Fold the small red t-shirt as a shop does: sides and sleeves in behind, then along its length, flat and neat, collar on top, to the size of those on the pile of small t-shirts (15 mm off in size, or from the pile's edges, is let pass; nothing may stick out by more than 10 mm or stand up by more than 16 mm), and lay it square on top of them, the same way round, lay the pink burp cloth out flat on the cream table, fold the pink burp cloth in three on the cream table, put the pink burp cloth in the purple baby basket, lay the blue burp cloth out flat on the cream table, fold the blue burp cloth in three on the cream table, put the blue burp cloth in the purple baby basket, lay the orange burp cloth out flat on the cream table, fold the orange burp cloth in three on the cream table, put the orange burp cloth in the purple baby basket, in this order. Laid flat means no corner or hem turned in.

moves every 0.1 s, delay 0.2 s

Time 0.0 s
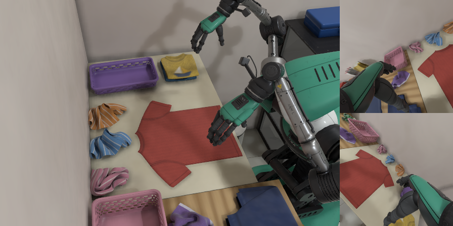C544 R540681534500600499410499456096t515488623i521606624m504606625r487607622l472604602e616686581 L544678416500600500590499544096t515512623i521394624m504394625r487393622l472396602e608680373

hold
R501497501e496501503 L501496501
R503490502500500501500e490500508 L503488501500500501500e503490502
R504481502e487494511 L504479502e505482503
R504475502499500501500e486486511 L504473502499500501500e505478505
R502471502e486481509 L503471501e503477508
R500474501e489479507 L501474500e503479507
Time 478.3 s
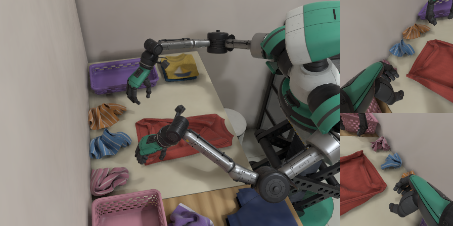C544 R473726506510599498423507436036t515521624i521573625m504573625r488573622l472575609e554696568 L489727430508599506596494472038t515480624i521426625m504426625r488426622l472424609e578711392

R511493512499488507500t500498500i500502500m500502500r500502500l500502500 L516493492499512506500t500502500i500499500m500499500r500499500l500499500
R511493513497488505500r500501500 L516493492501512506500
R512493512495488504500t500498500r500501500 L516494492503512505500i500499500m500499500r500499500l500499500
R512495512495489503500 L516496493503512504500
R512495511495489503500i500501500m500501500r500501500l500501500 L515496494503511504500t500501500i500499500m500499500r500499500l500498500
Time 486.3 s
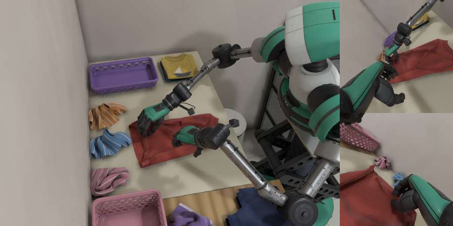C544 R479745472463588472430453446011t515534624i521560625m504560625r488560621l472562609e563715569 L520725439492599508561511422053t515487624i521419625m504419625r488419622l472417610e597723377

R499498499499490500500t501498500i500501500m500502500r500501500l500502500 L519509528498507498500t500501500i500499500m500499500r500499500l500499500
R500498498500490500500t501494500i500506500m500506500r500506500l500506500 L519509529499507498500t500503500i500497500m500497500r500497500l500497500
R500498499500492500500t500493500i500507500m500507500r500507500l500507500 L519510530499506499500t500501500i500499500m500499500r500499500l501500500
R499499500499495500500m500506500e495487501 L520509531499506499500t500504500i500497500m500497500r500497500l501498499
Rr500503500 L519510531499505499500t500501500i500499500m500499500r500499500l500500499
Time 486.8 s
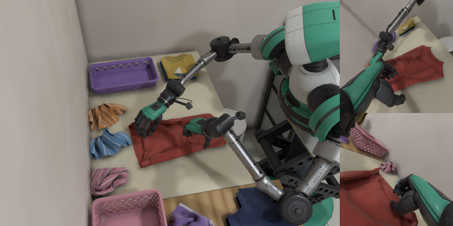C544 R479744471468588466441453434025t515527624i521567625m504567625r487567621l472570609e560707571 L530730454497600506552507415059t515490624i521416625m504416625r487415622l472412610e596725382

R499500500 L518510530499505500500t500503500i500497500m500497500r500497500l500496499
R500502500 L516511527499504500500t500501500i500499500m500499500r500499500l500499500
L513511523499504499500t500503500i500497500m500497500r500497500
L509512518500504499500t500501500i500499500m500499500r500499500l500500501
L506514514500503500500t500502500i500498500m500498500r500498500l500498500
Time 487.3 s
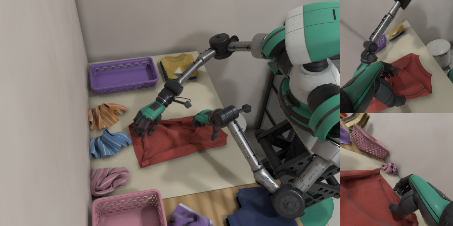C544 R479745471469588464443453433035t515522624i521572625m504572625r487572622l472575609e559704571 L539736469498600504544504410065t515493624i521413625m504413625r487413622l473411609e595728388

L504517510500502500500
L502520507
L503523505l500499500
L501498499500500500500
Rt500499500 L501498499
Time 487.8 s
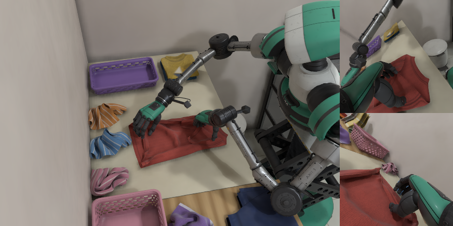C544 R478745472469588464443453433035t515522624i521572625m504572625r487572622l472575609e559704571 L540742475498600503540503409069t515495624i522411625m503411625r487411622l473409609e595731391

hold
L501500500501500500500
hold
Rt501499501 L500500499500500500500
Le497495496
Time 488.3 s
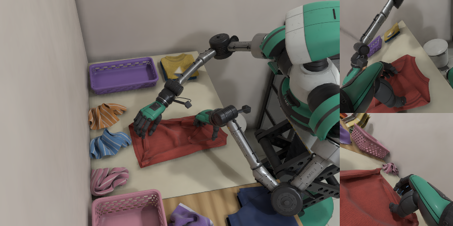C544 R479745471469588464443453433035t515522624i521572625m504572625r487572622l472575609e559704571 L540741475497600503541504409069t515495624i522411625m503411625r487411622l473410609e595731391

Le496492493
Le496491492
Rt500499500 L500500499
hold
hold
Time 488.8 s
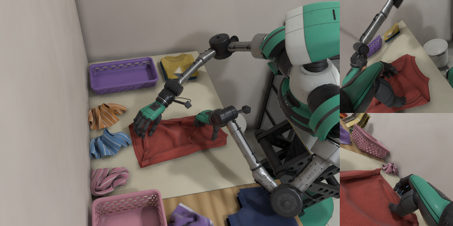C544 R479745471469588464443453433035t515522625i521572625m504572625r487572622l472575609e559704571 L540741474497600502541503409069t515495624i522411625m503411625r487411622l473410609e594728389

hold
hold
Rt500501500 L500501500
hold
hold
hold
